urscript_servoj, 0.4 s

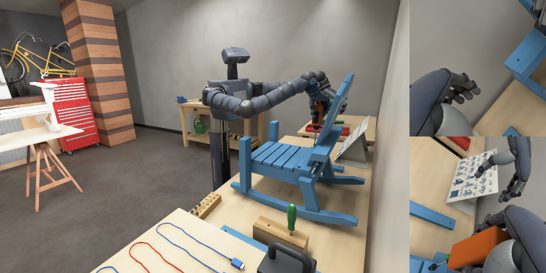R joints 80 10 -56 70 86 -80 -33, 591 58 411, 8 3 -100, 7 100 4, 37, tips 15 21 124, 21 71 126, 4 74 125, -13 65 121, -27 68 109. L joints 86 54 -71 102 67 -76 40, 598 242 399, 0 0 -100, -99 13 0, 73, tips 15 -3 124, 21 -91 126, 4 -91 125, -13 -91 121, -28 -93 108. Torso joints 721. Base. Camera 1036 -1052 664, -75 59 -30, 63 77 -7
servoj([1.3979, 0.1699, -0.9832, 1.2160, 1.4999, -1.4026, -0.5747]) # right
rq_move(157) # right
set_thumb([0.015, 0.021, 0.124]) # right
set_index([0.021, 0.071, 0.126]) # right
set_middle([0.004, 0.074, 0.125]) # right
set_ring([-0.013, 0.065, 0.121]) # right
set_little([-0.027, 0.068, 0.109]) # right
servoj([1.4946, 0.9354, -1.2468, 1.7775, 1.1672, -1.3348, 0.6990]) # left
rq_move(60) # left
set_thumb([0.015, -0.003, 0.124]) # left
set_index([0.021, -0.091, 0.126]) # left
set_middle([0.004, -0.091, 0.125]) # left
set_ring([-0.013, -0.091, 0.121]) # left
set_little([-0.028, -0.093, 0.108]) # left
set_torso([0.721])
set_base([0.000, 0.000, 0.0000])

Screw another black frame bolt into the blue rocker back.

servoj([1.4082, 0.1687, -0.9820, 1.2112, 1.5048, -1.4119, -0.5702]) # right
rq_move(196) # right
set_thumb([0.016, 0.052, 0.114]) # right
set_index([0.021, 0.055, 0.122]) # right
set_middle([0.004, 0.060, 0.121]) # right
set_ring([-0.013, 0.064, 0.121]) # right
set_middle([0.004, -0.091, 0.126]) # left
set_ring([-0.013, -0.092, 0.121]) # left
set_base([0.000, 0.000, -0.0004])
